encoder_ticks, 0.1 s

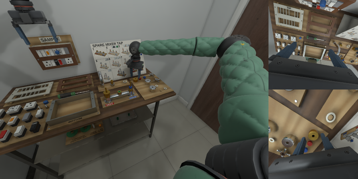R joints 107 55 -107 107 98 -84 -86, 755 -306 897, 0 0 -100, 70 72 0, 51. L joints 122 36 -104 86 -65 97 -132, 827 185 1176, 0 0 -100, 0 -100 0, 110. Torso joints 523. Base. Head -23 38. Camera 142 -35 1294, 72 -31 -62, -39 -92 0
3264,2671,826,3266,3161,1096,1075,51,3439,2459,867,3026,1307,3157,550,110,523,0,0,2048,1786,2480

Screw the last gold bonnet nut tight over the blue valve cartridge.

3255,2670,811,3267,3150,1116,1076,51,3439,2459,868,3026,1307,3157,550,110,523,0,0,2048,1787,2480
